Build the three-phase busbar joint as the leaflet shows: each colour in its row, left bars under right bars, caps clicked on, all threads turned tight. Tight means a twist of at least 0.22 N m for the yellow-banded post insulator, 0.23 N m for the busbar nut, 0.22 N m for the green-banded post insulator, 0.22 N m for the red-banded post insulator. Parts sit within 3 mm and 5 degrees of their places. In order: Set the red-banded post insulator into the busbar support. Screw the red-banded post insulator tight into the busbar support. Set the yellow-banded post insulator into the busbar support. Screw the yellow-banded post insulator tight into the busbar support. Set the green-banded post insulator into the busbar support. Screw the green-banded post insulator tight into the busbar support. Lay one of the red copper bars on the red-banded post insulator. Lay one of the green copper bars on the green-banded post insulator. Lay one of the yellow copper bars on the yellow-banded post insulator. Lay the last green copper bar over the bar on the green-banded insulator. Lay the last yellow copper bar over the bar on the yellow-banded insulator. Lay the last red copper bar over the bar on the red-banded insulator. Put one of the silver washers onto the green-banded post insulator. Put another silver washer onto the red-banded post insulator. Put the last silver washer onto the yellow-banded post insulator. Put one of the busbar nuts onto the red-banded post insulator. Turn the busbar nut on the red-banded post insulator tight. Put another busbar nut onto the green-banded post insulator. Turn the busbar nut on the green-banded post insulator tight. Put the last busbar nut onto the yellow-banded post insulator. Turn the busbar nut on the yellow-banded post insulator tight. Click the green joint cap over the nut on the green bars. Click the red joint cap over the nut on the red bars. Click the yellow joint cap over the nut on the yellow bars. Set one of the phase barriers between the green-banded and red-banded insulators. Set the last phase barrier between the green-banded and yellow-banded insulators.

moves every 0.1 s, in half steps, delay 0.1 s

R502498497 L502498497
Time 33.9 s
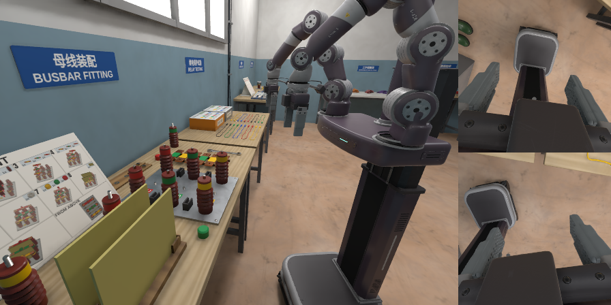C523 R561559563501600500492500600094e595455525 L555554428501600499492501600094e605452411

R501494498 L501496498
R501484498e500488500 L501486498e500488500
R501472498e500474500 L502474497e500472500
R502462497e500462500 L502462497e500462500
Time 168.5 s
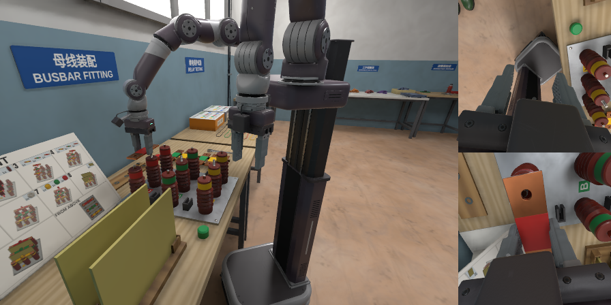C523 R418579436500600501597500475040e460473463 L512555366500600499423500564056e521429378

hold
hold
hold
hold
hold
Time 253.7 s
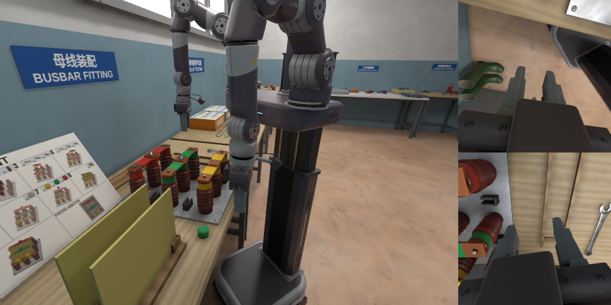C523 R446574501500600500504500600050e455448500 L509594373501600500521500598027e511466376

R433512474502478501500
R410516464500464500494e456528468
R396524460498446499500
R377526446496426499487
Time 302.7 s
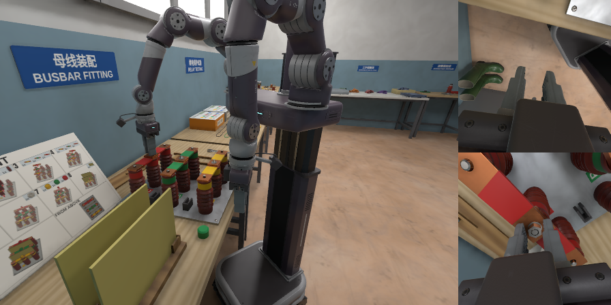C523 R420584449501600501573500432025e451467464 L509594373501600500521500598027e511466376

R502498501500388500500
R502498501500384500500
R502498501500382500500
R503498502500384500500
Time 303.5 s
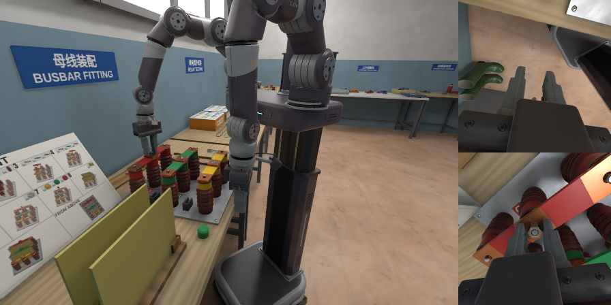C523 R420584449500600501559499581025e451467464 L509594373501600500521500598027e511466376

R502498501500382500500
R502498501500384500500
R502498501500384500500
R502498501500384500500
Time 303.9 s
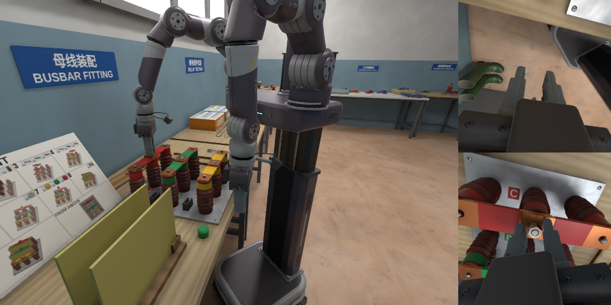C523 R420584449500600501475499597025e451467464 L509594373501600500521500598027e511466376

R502498501500382500500
R502498501500382500500
R502498501500384500500
R502498501500384500500
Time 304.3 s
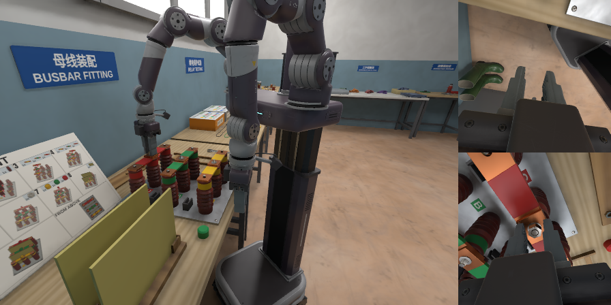C523 R420584449500600501410500543025e451467465 L508594373501600500521500598027e511466376

R502498501500384500500
R502498501502384501500
R502498501502382501500
R502498501500382500500
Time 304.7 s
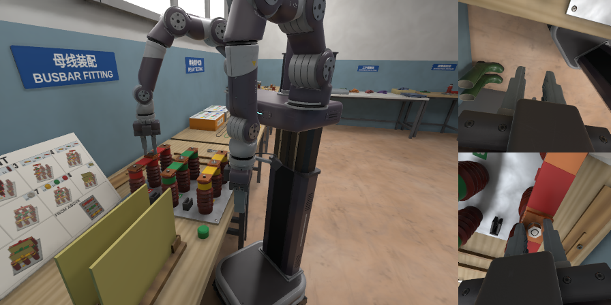C523 R420584449500600501409500459025e451467465 L508594373501600500521500598027e511466376

R502498501500384500500
R502498501500392500484
R502498501500432500500
R502498501500474500500
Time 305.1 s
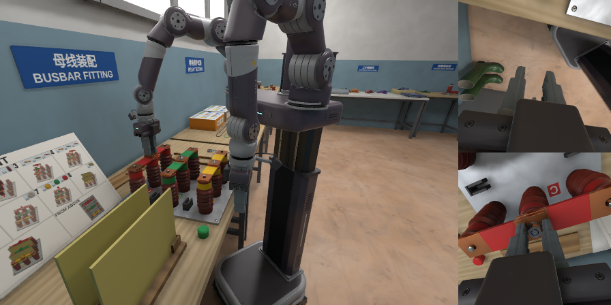C523 R420584449500600501466501406017e451467464 L509594373501600500521500598027e511466376

R502498501500496500500
R502500501500510500500
R502500501500550500500
R502500501500592500500
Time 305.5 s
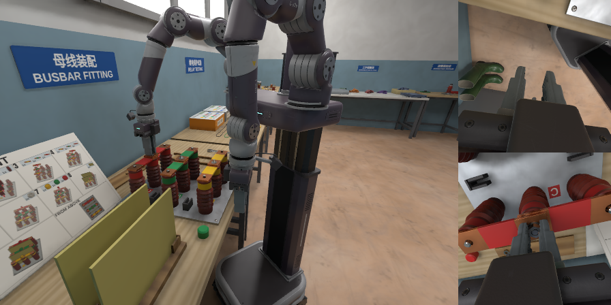C523 R420584449500600501465501407016e451467464 L509594373501600500521500598027e511466376

R502500501500612500500
R502500501500616500500
R502500501500618500500
R502500501500616500500
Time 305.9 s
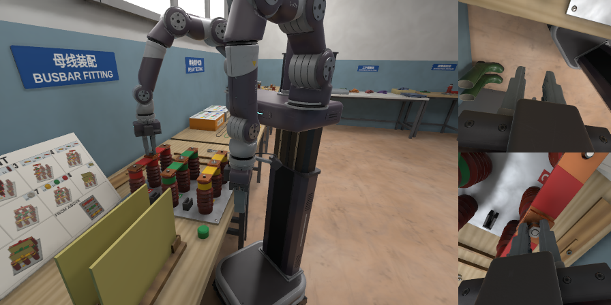C523 R420584449500600501407501463016e451467465 L509594373501600500521500598027e511467376

R502500501500618500500
R502500501500618500500
R502500501500618500500
R502500501502616501500
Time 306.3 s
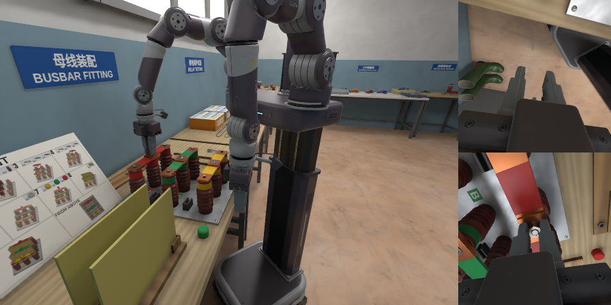C523 R420584449501600501412500548016e451467465 L509594373501600500521500598027e511467376

R502500501502616501500
R502500501499616502500
R502500501499616502500
R502500501500618500500
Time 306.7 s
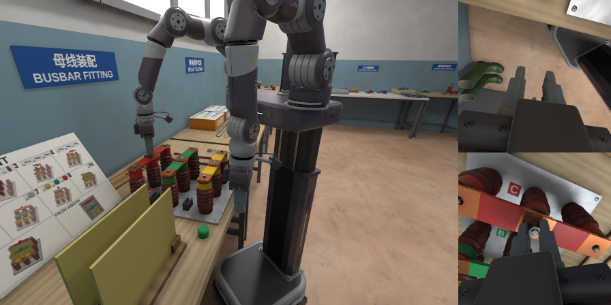C523 R420584449500600501479499598016e451467465 L509594373501600500521500598027e511467376

R502500501499618502500
R502500501499616502500
R502500501500616500500
R502500501500616500500
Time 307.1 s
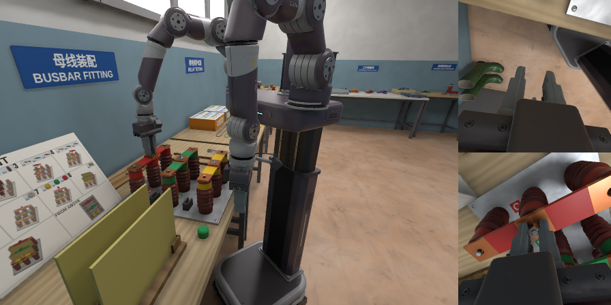C523 R420584449501600501562499579016e451467465 L509594373501600500521500598027e511467376

R502500501500616503500
R502500501500616503500
R502500501500618500500
R502500501500618500500
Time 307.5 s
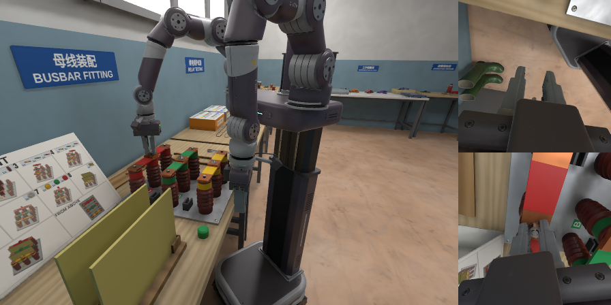C523 R420584449500600501599500514016e451467465 L509594373501600500521500598027e511466376

R502500501500616503500
R502500501500608503500
R502498501500568500500
R502498501500524500500
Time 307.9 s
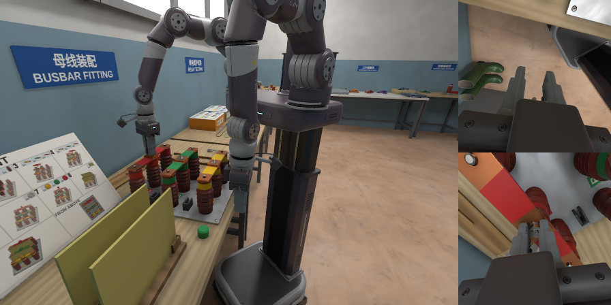C523 R420584449500600501572500430016e451467465 L509594373501600500521500598027e511466376

hold
hold
R502498501502500501510
R502498501502500501509
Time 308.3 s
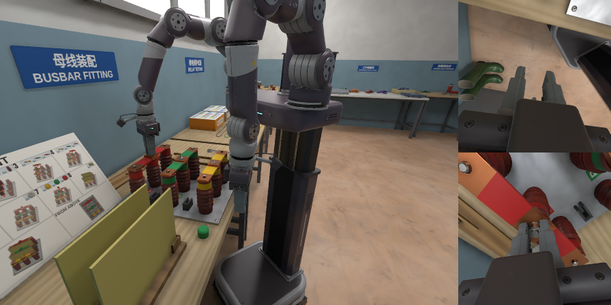C523 R420584449500600501568500427017e451467465 L508594373501600500521500598027e511466376

hold
hold
R500500503500492500500
R500500503500452500500
